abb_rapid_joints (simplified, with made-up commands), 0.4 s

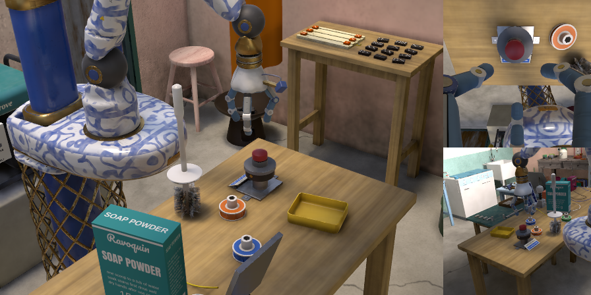R joints -13 12 6 120 -1 49 145, 410 119 1018, -1 1 -100, -57 -82 0, 69, tips 0 -42 147, 37 21 146, -37 21 146. Torso joints 574. Base. Camera 1116 -973 1715, -51 70 -51, 82 57 -5
MoveAbsJ [-13.2,11.7,5.8,119.7,-1.0,48.8,144.5], v10, fine, tool0;
g_MoveTo 68.9;
Set_thumb [0.0,-42.4,146.7];
Set_index [36.8,21.3,146.5];
Set_middle [-36.7,21.3,146.5];
Set_torso [573.8];
Set_base [0.0,0.0,0.0];

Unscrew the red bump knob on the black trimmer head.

MoveAbsJ [-16.8,17.4,1.2,117.6,0.0,45.1,170.2], v100, fine, tool0;
g_MoveTo 69.5;
Set_thumb [0.0,-42.6,146.8];
Set_index [37.6,21.5,146.6];
Set_middle [-37.1,22.0,146.6];
Set_base [-0.1,-0.2,0.0];
